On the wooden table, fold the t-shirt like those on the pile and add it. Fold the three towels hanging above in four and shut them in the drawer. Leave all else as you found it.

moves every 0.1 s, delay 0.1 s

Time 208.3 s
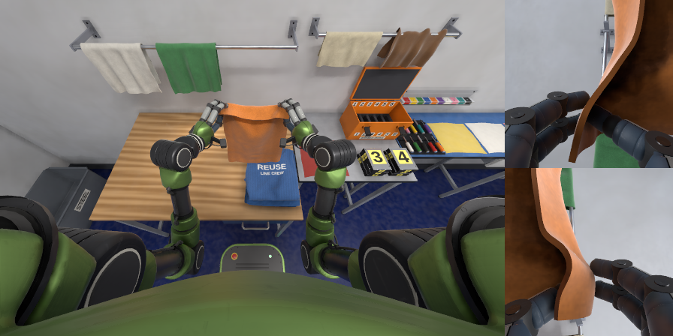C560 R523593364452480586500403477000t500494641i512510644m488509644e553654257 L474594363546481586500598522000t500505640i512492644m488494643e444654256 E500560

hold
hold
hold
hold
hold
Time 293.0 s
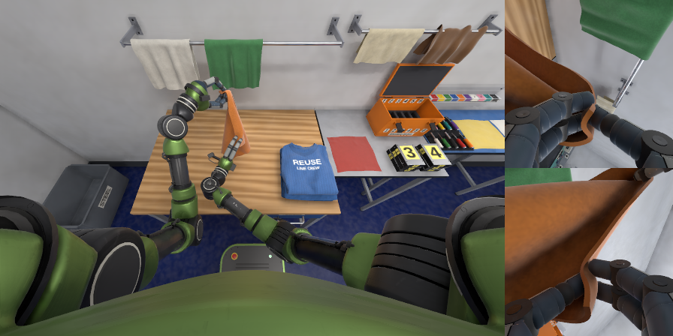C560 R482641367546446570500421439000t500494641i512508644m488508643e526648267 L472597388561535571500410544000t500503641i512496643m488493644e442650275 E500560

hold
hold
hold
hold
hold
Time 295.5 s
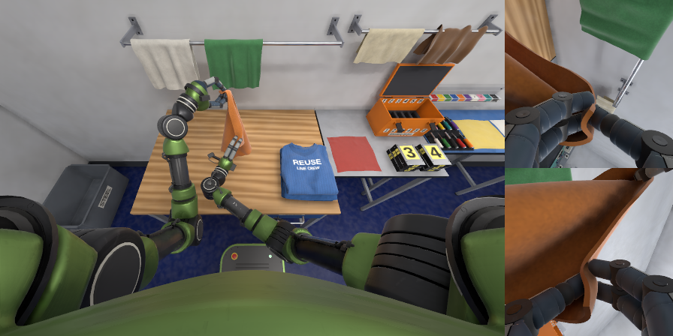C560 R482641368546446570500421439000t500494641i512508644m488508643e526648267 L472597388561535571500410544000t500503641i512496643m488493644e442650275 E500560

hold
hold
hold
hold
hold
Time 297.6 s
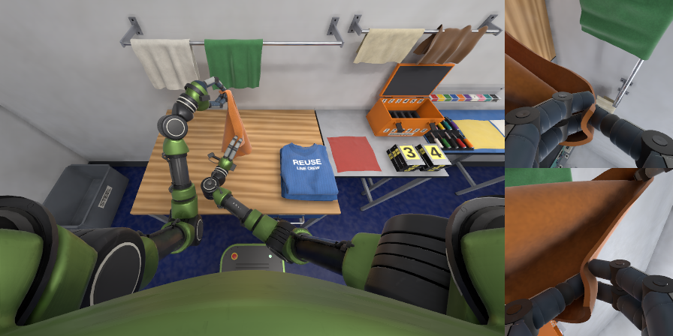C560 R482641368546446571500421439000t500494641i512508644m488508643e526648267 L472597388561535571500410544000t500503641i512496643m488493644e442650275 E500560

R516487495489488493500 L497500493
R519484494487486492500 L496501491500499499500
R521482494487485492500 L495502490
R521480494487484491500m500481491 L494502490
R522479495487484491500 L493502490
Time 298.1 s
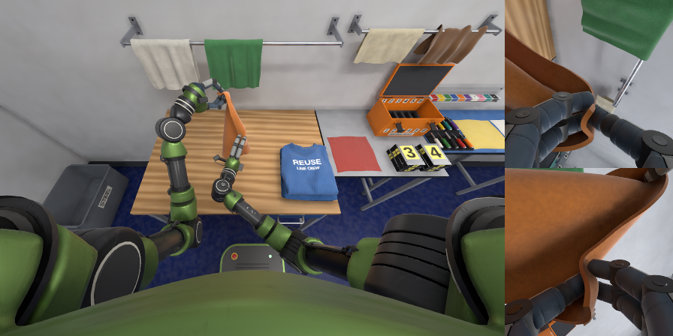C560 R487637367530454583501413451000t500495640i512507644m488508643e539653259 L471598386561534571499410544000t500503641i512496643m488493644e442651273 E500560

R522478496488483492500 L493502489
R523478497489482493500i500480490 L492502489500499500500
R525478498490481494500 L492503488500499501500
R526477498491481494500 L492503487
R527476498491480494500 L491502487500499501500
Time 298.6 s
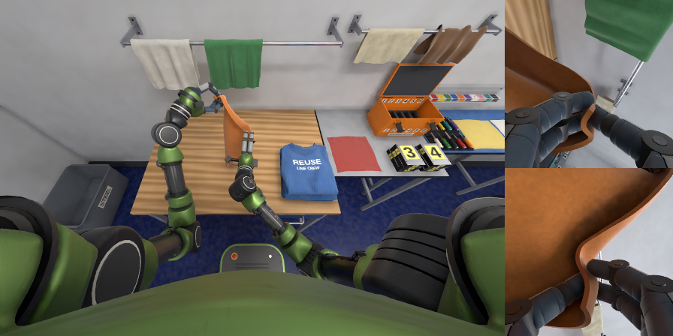C560 R495630366506467594501406467000t500494641i512507644m488507643e552654249 L467599382561534572499410544000t500503641i512496643m488493644e441652269 E500560

R526475498491480494500 L490502487
R525474498492480494500 L490502486500498501500
R522474498492480494500 L490503486
R519473499493479495500 L491503486500498501500
R517472499494478496500 L490503485
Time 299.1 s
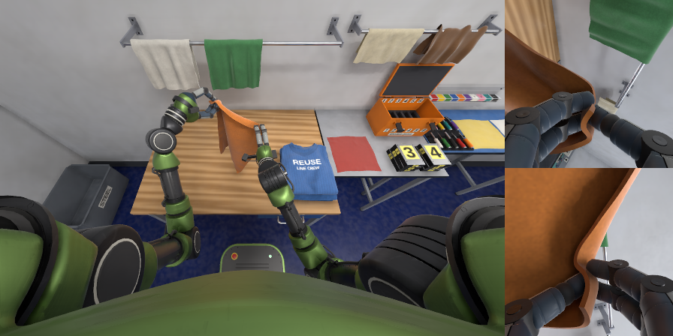C560 R505621367479479596500402479000t500495640i512506644m488507643e556654243 L464600378559535573499410544000t500503641i512496643m488493644e441653265 E500560

R515471501495478496500 L490503484500498501500
R513470502496478496500 L490504484
R511469504496477497500 L491504484500498501500
R510470504497478497500 L491504484
R508473504497480497500 L492504486
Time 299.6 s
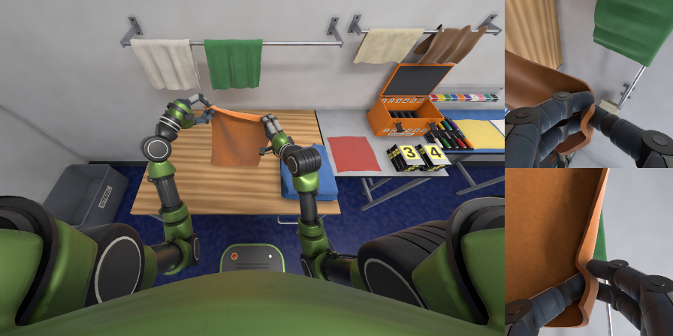C560 R510611368452488587500401487000t500495640i512506644m488507643e553654252 L460602372557536574499410544000t500503641i512496643m488493644e441654259 E500560

R505478503498484498500 L494503488500499500500
R503486502t500522486
R502492500499495499500
hold
hold
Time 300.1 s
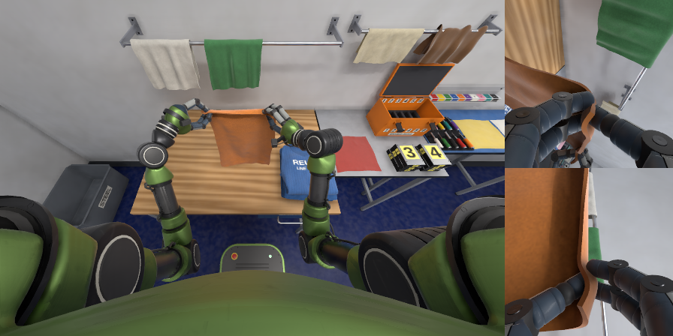C560 R511604369436492576500401490000t500495640i512506644m488507643e552653265 L457603368556536575499410544000t500503641i512496643m488493644e442654254 E500560

hold
hold
hold
hold
hold
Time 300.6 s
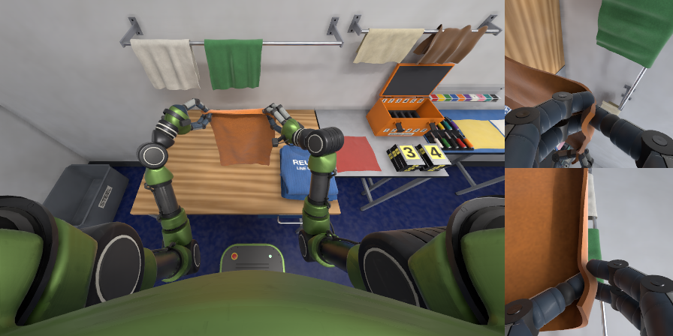C560 R511603369435493576499400490000t500495640i512506644m488507643e552653266 L457603368556536575499410544000t500503641i512496643m488493644e442654254 E500560

hold
hold
hold
hold
hold
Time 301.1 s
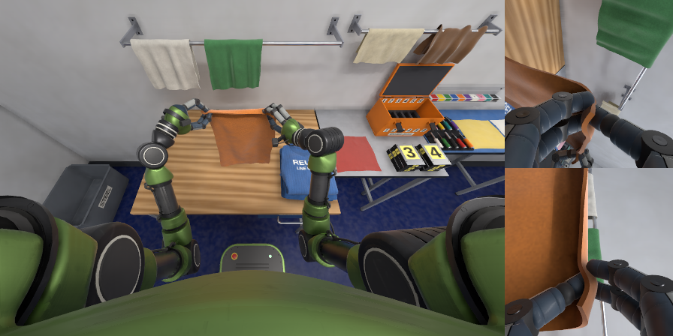C560 R511603369435493576499400490000t500495640i512506644m488507643e552653266 L457603368556536575499410544000t500503641i512496643m488493644e442654254 E500560

hold
hold
R499503495501500500500 L498503494
R497507490502501500500 L496507489500499501500
R494514483503501500500 L493513482500498501500
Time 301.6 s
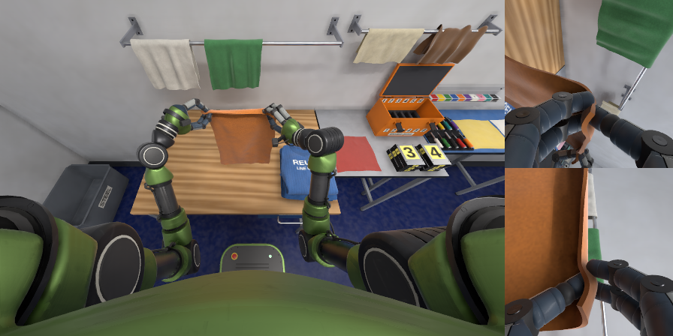C560 R511604369435493576499401490000t500495640i512506644m488507643e552653265 L457603368556536575499410544000t500503641i512496643m488493644e442654254 E500560

R493519477504502500500 L492518477499498501500
R491523474504503501500 L491522475499497501500
R492525473504503501500 L491525474498497501500
R491527474503503501500 L491526475497497501500
R492529476502503500500 L491528476496498501500
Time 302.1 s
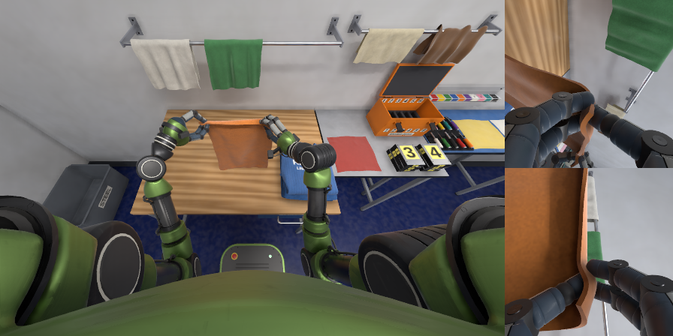C560 R509611361437489577500401486000t500495640i512506644m488507643e554654250 L455610361553538576499411545000t500503641i512496643m488493644e445654243 E500560

R493531480501503500500 L492530480495497502500
R494532484 L494532485495497502500
R496534492497502500500 L496533493494496503500
R497534500494501500500 L498534501494496503500
R499532510492501500500 L499532510494496503500
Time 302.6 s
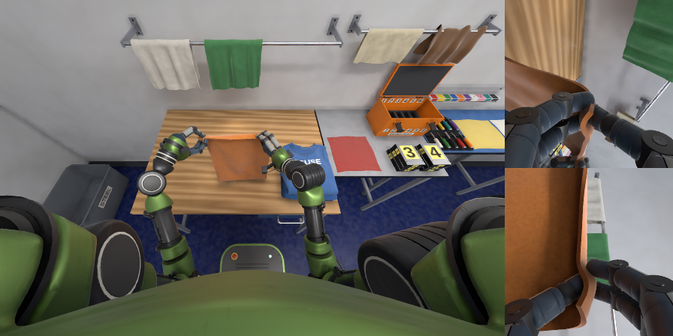C560 R506622355440488579499401485000t500495640i512506644m488507643e557654235 L452622354549544576499414550000t500503641i512496643m488493644e449653231 E500560

R500530518491501500500 L499530518495497502500
R500527524491501500500 L499527524496498501500t500477485
R501526526491501500500 L500526526497498501500
R501525527491501500500 L500525527497498501500
R501525526491501500500 L500525526497498501500
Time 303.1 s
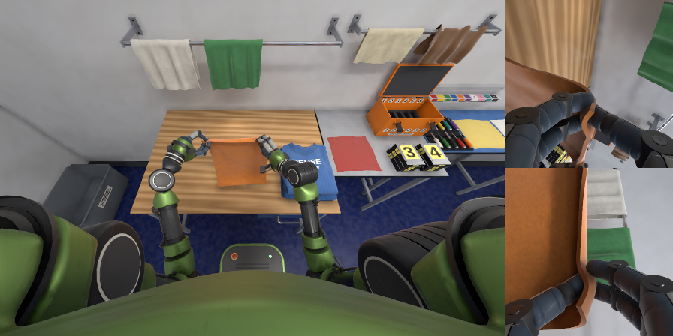C560 R505634361441497581499400495000t500495640i512506644m488507643e556654239 L451634361545550574499417556000t500503641i512496643m488493644e447653232 E500560

R500524526490501500500 L500525526496498501500
R500525526489501500500 L500525525
R501524526489501500500 L500525526496499501500
R501524527490501500500 L500525526496499501500
R501524526490501500500 L500525527496499501500
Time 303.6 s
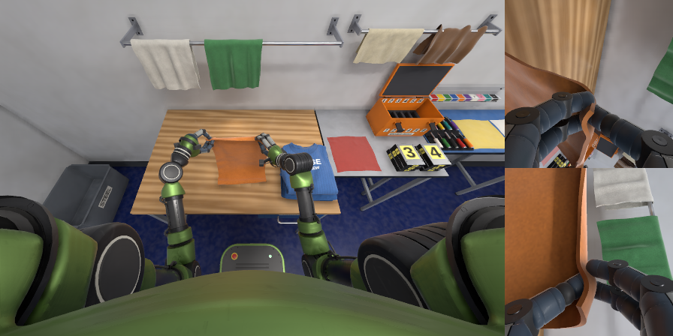C560 R505645372442507581500400509000t500495640i512506644m488507643e554655249 L451644371543554573499420560000t500503641i512496643m488493644e445654240 E500560

R500524526490501500500 L500525527497498501500
R500524526490501499500 L500524527497498501500
R501524527489501499500 L500525526497498501500
R501524527489501499500 L500524526496499501500
R501524527488501500500 L500525526496499501500
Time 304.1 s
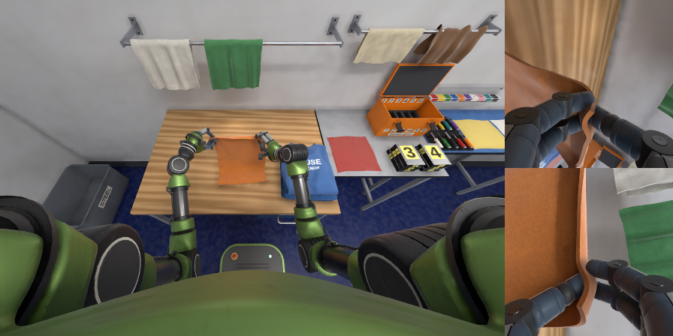C560 R505655382443518580499402522000t500495640i512506644m488507643e552654260 L451654382541558571499423563000t500504641i512496643m488493644e443655248 E500560

R501524526488501500500 L500525526497499501500
R501524526488501500500 L500525526497498502500
R500524526488501499500 L500525526497498502500
R500523526488501499500 L500524526496498502500
R500520522489501499500t500523486 L500521522
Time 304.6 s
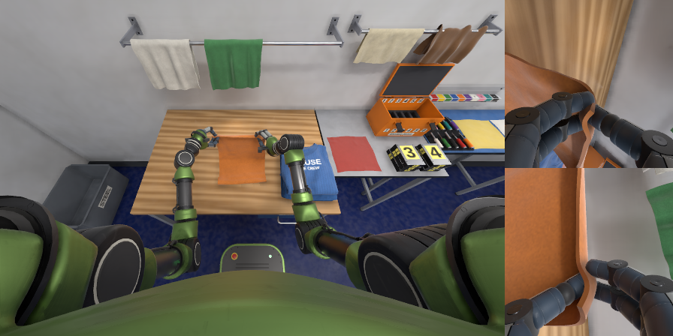C560 R505665393444531577500407537000t500495640i512506644m488507643e550651273 L451664392538562569499426567000t500504641i512496643m488493644e442654257 E500560

R501516518491501500500 L500517517
R501510511494500500500 L500510510
L500504504499500500500
Rm500481490
Ri500480489
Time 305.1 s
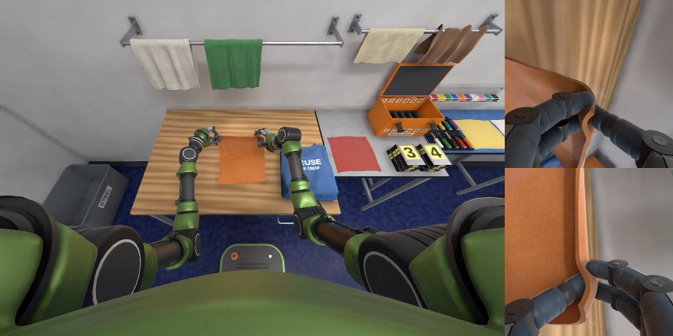C560 R505671399445539573499412547000t500495641i512506644m488507643e549647282 L451671399537564567499428569000t500504641i512496643m488493644e441653263 E500560

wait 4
L500499499
hold
R501498498 L500498498
R500494494502500500500 L500493494501500500500
R500488489505500500500 L500487489502500500500
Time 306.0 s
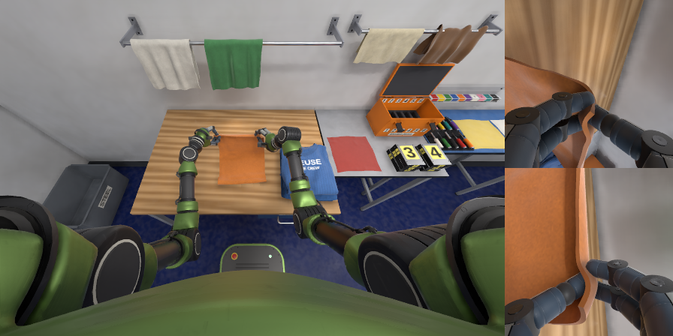C560 R505671400444540573499412547000t500495641i512506644m488507643e549647283 L451671399537564567499428569000t500504641i512496643m488493644e441653264 E500560

R500479481508500500500 L500479482503501499500
R501472475511500500500 L500471476504501499500
R501466471513500500500 L499466472504501498500
R500465470514499500500 L500464470504502498500
R500464470514499501500 L500463470504502498500
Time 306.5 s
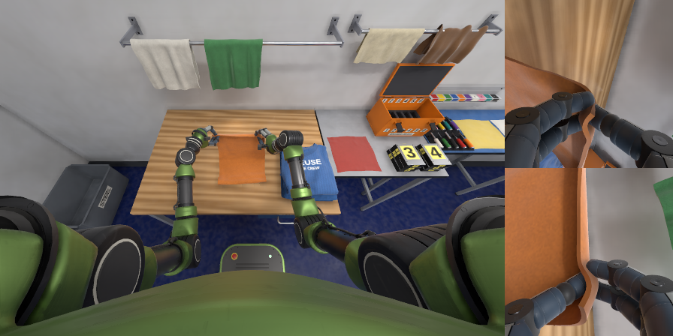C560 R505664393445532577499408538000t500495641i512506644m488507643e550650274 L451663393538561569499426567000t500503641i512496643m488493644e442654258 E500560

R500464471514499501500 L500463471505502499500
R501464471514499501500 L500463471505502499500
R501464471513499500500 L500463471505502498500
R501464470513499500500 L500463470505502498500
R501464470512499500500 L500463470505502498500
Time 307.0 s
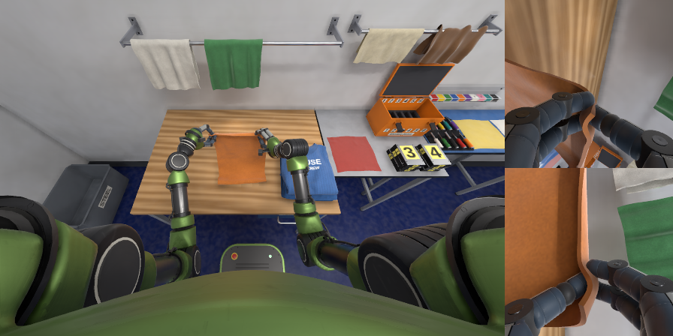C560 R505650383443518581499402521000t500495641i512506644m488507643e551653262 L451649382541557572499422562000t500503641i512496643m488493644e443654249 E500560

R501464470511499500500 L500463470505502499500
R501464470511498501500 L500463470504502499500
R500464471511498501500 L500463471504502499500
R500463472511498501500 L500463472505502498500
R500462474512498500500 L500462474505502498500
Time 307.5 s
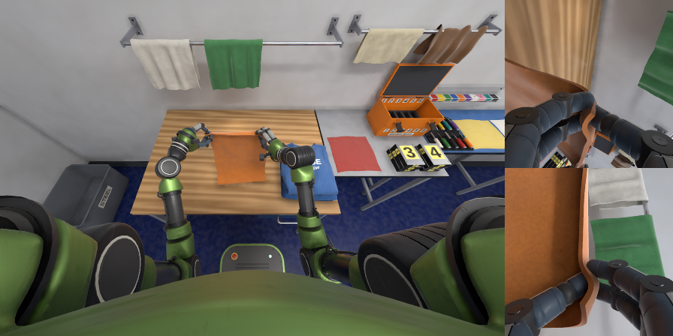C560 R505636372442505581499400506000t500495641i512506644m488507643e553654252 L451635371544552574499418558000t500503641i512496643m488493644e444654242 E500560

R501460476512499500500 L500460476505503498500
R501459479511499500500 L500459478505503498500
R501458481509499500500 L499457481506504498500
R501457483508498500500 L500457483506504498500
R501457486508498500500 L499457486506504497500
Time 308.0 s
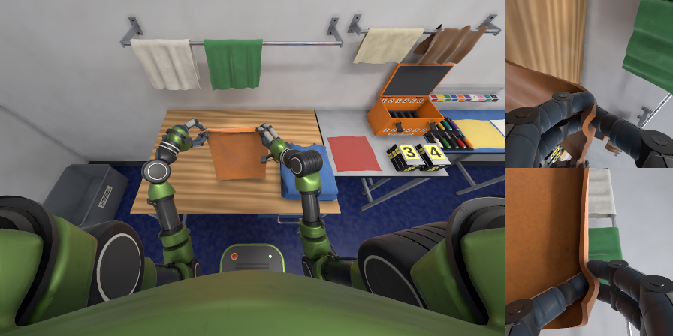C560 R505620363440494580499400492000t500495641i512506644m488507643e554655247 L451620363547546576499415552000t500503641i512496643m488493644e445654241 E500560

R500463490507499500500 L500463490506504498500
R500470493506499500500 L500470493505504498500
R500481496 L500480496
R501489497
R501495498
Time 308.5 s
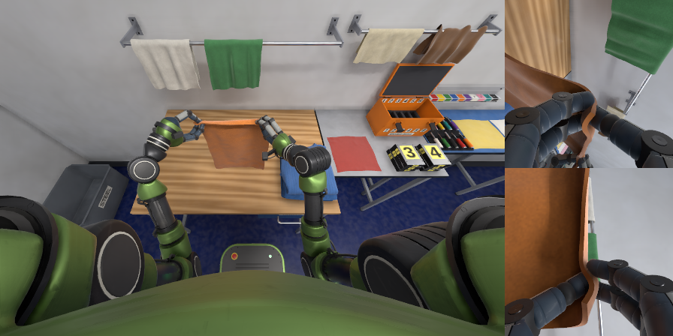C560 R505607360439487578499401484000t500495641i512506644m488507643e553655251 L451607359552539576500411546000t500503641i512496643m488493644e444655245 E500560

L500498498
hold
hold
hold
hold
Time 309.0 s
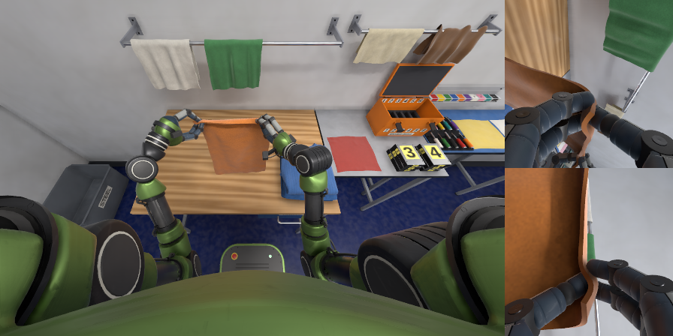C560 R505606359439487578500401483000t500495641i512506644m488507643e553654251 L451606359553539576500411546000t500503641i512496643m488493644e444655246 E500560

hold
hold
hold
hold
hold
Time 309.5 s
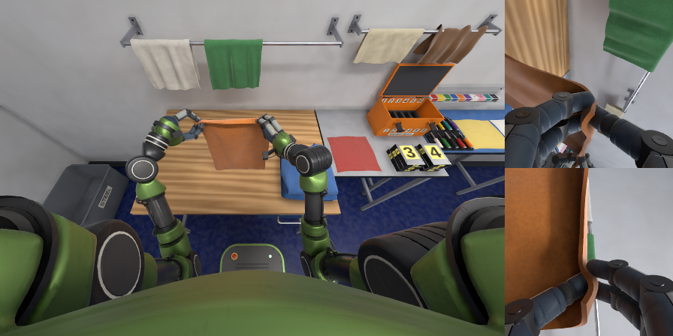C560 R505606359439487578500401483000t500495641i512506644m488507643e553654251 L451606359552539576500411546000t500503641i512496643m488493644e444655245 E500560

hold
hold
hold
hold
hold
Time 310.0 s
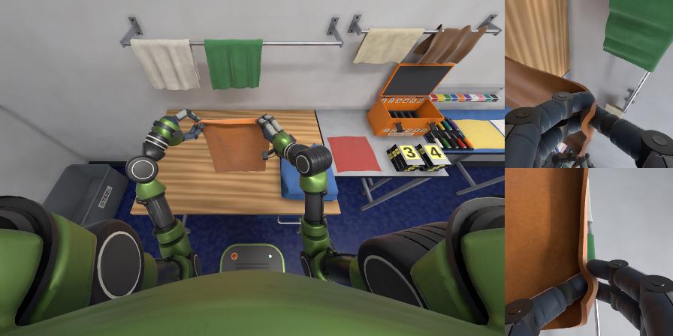C560 R505606359439487578500401483000t500495641i512506644m488507643e553654251 L451606359552539576500411546000t500503641i512496643m488493644e444655245 E500560

hold
hold
hold
hold
hold
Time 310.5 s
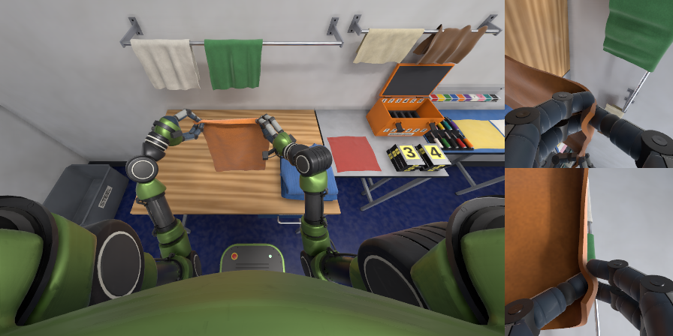C560 R505606359439487578500401483000t500495641i512506644m488507643e553654251 L451606359552539576500411546000t500503641i512496643m488493644e444655245 E500560

hold
R501500499 L500500499
R500505500499500500500 L500504500
R500511502498500500500 L499510502499500500500
R499518507496501500500 L498518507498499500500
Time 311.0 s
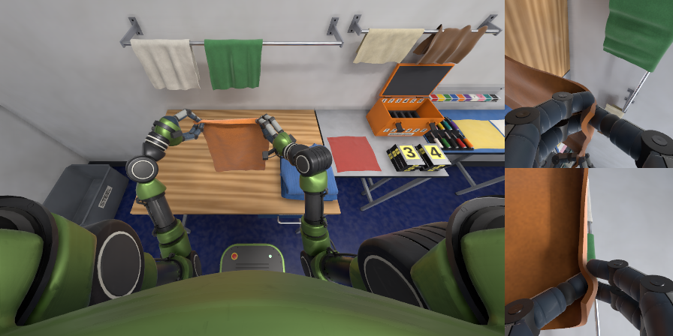C560 R505606360439487578500401483000t500495641i512506644m488507643e553654251 L451606359552539576500411546000t500503641i512496643m488493644e444655245 E500560

R499523513495501500500 L498523514497499500500
R498524521494501500500 L498524521497498501500
R498522526493501500500 L498523526497498501500
R499520530493502500500 L498520529497497502500
R500519531492502500500 L499519531496497502500
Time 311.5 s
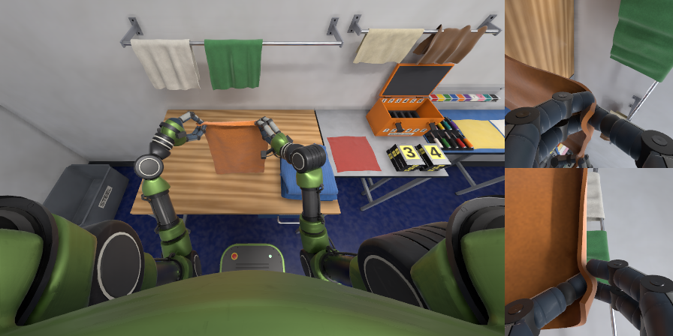C560 R505614365440492579500401490000t500495641i512506644m488507643e553654253 L450614365551541575499413549000t500503641i512496643m488493644e444655246 E500560

R500518531491502500500 L500518531496497502500
R501517531491502500500 L500517531496497501500
R501518530490502500500 L500519530496497501500
R501519530490502500500 L500519530496497501500
R501521529490501500500 L500522529495498502500
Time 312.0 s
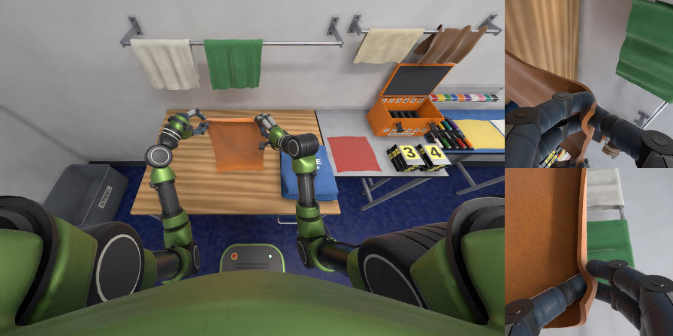C560 R504622378441501581500400501000t500495641i512506644m488507643e551653263 L450622377547546575499415553000t500503641i512496643m488493644e442654254 E500560

R501523528490501500500 L501523528496498502500
R501524526491501500500 L500524526496498502500
R501525526491501500500 L500525525497498501500
R501525525492501500500 L500525525497498501500
R501525525492501500500 L500525525497498501500
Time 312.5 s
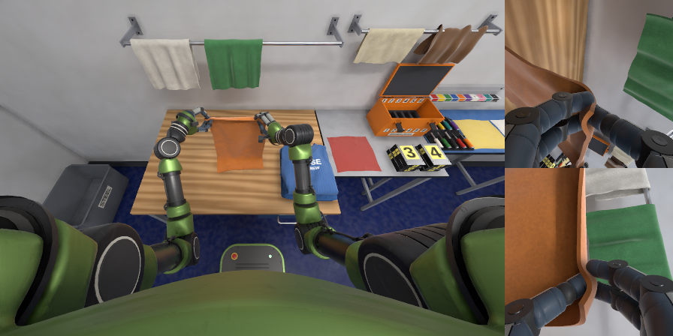C560 R504631389443511581500401514000t500495641i512506644m488507643e549651272 L450631388544552573499419558000t500503641i512496643m488493644e441653260 E500560

R501526525493501499500 L500526525497498501500
R501526525493501499500 L500526525497498501500
R501526525492500499500 L501526525497498501500
R501525525491500500500 L501526525497498502500
R501525525491501500500 L500526525497499501500
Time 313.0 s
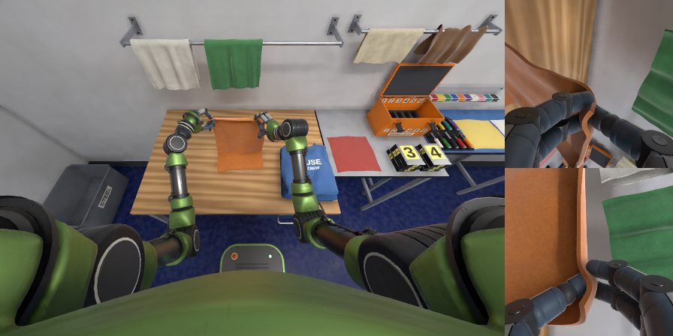C560 R504642399443520580499403524000t500495641i512506644m488507643e549648280 L450642399542555572499421561000t500503641i512496643m488493644e440652267 E500560

R501525525491501500500 L500526525497499501500
R500526525491501500500 L500526525497499501500
R501525525491501500500 L500526525496499501500
R501526525492501499500 L500526525497498501500
R501526525492501499500 L500526525497498501500
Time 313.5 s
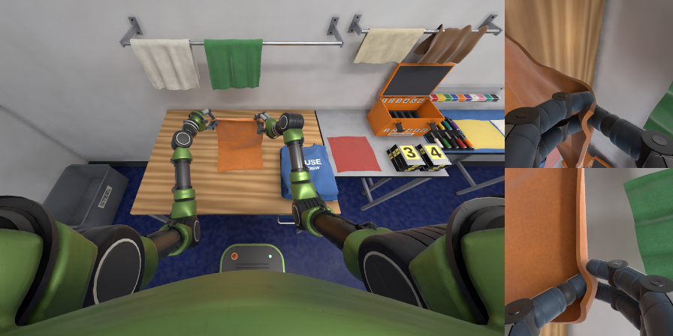C560 R504652409444529577500406535000t500495641i512506644m488507643e548644290 L450652409540559570499424565000t500503641i512496643m488493644e440650274 E500560

R501526525492500499500 L500526525497498501500
R501526525492500500500 L500526525497499501500
R501526525492500500500 L500526525497499501500
R501525524493501500500 L500526524497499501500
R501522521494501500500 L500522520
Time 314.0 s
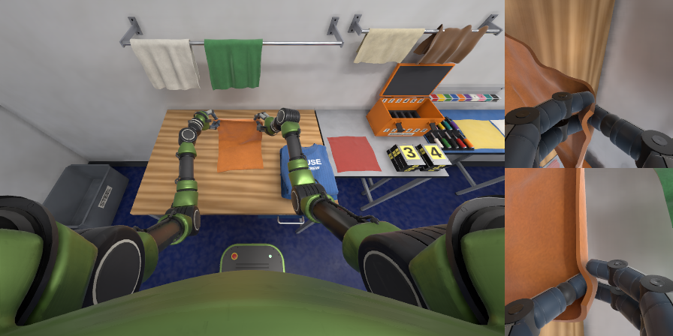C560 R504663419444537574499411545000t500495641i512506644m488507643e547637300 L450663419539562568499426568000t500503641i512496643m488493644e439647283 E500560

R501517516495501499500 L500518516498499501500
R501510509 L500510509499499501500
L500504504
R500501500499500500500
hold
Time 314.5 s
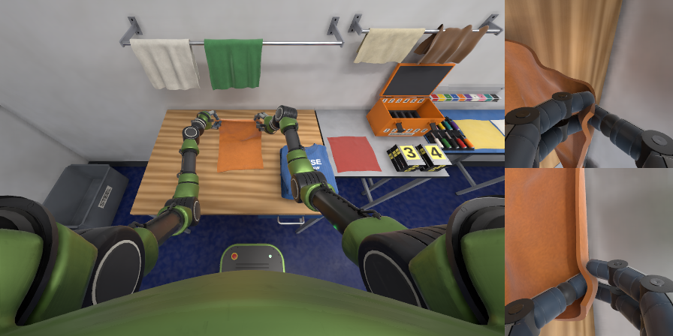C560 R504670425445542572499413550000t500495641i512506644m488507643e546631308 L450670425537564567499428569000t500503641i512496643m488493644e439644289 E500560

hold
hold
hold
hold
hold
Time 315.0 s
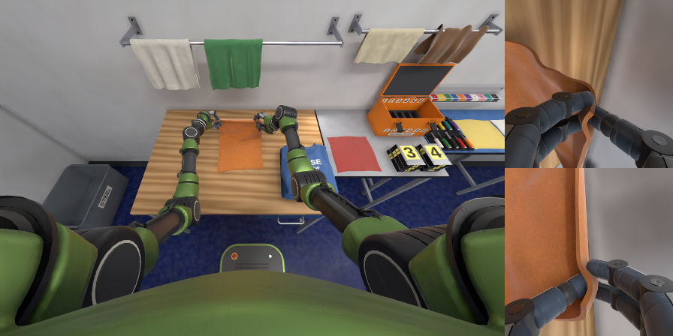C560 R504670426445542572499414550000t500495641i512506644m488507643e546631308 L450670425537564567499428569000t500503641i512496643m488493644e439644289 E500560

R501501494499500500500 L500501495
R502503490498500500500 L500503490499500500500
R502507484496500500500 L501507483498500500500
R502509479495500500500 L501510477497500501500
R502512476494500500500 L501512474497499501500
R503514474493500500500 L501513472497499501500
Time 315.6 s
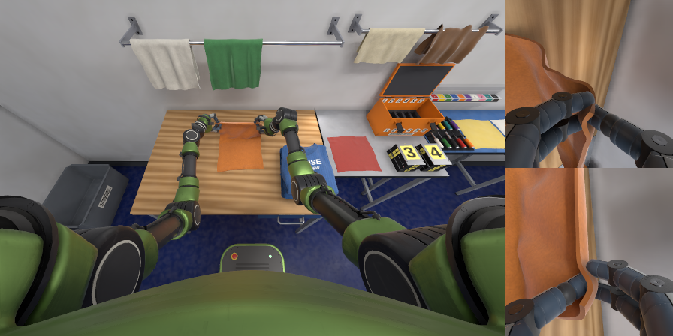C560 R504672421445545570499416554000t500495641i512506644m488507643e546633306 L450672420537566566499429571000t500503641i512496643m488493644e439645286 E500560

R503514474493500500500 L501513472497499500500
R503515474493500500500 L500514472497500500500
R502515475494500500500 L500516472496500500500
R502516475494500500500 L500516473
R502516475493500500500 L500516473497499501500
